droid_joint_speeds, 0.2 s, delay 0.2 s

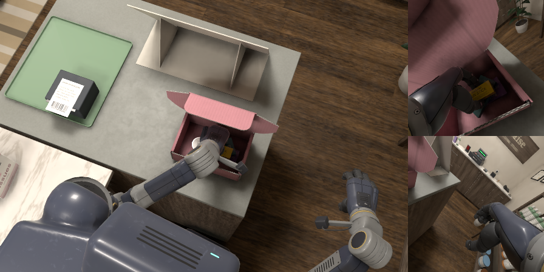R joints 55 15 -26 119 37 -88 -27, 454 -291 1031, 24 6 -97, 94 24 24, 60, tips 15 9 124, 21 84 125, 4 84 125, -12 85 122, -27 87 109. L joints 20 12 -54 109 -15 -88 40, 440 77 929, 0 0 -100, -99 -14 0, 29, tips 14 -22 125, 24 -66 126, 6 -66 125, -10 -43 56, -22 -42 51. Torso joints 663. Base. Camera 80 -52 2096, 30 15 -94, 46 -89 0

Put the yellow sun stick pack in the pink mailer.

[0.00, 0.00, 0.00, 0.00, 0.00, 0.00, 0.00, 0.37, 0.000, 0.000, 0.000, 0.000, 0.000, 0.000, 0.000, 0.000, 0.000, 0.000, 0.000, 0.000, 0.000, 0.000, 0.000, 0.00, 0.00, 0.00, 0.00, 0.00, 0.00, 0.00, 0.60, 0.000, 0.016, 0.000, 0.000, -0.020, 0.000, 0.000, -0.016, 0.000, 0.000, 0.000, 0.000, 0.000, 0.000, 0.000, 0.000, 0.000, 0.000, 0.00]
